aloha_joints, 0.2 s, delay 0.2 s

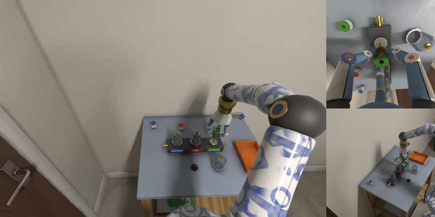R joints 41 39 35 90 -25 59 -143, 546 -143 129, 0 0 -100, -82 58 0, 23, tips 0 -18 146, 17 10 146, -19 10 146. Torso joints 577. Base. Camera 25 148 749, 76 -2 -66, -3 -100 0
[0.710, 0.681, 0.615, 1.575, -0.433, 1.029, -2.500, 0.16, 0.000, -0.018, 0.146, 0.017, 0.010, 0.146, -0.019, 0.010, 0.146, 0.577, 0.000, 0.000, 0.000]

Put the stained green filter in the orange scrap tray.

[0.831, 0.608, 0.576, 1.629, -0.362, 1.026, -2.442, 0.06, 0.000, -0.008, 0.141, 0.004, 0.002, 0.140, -0.006, 0.003, 0.140, 0.576, 0.000, 0.000, 0.000]
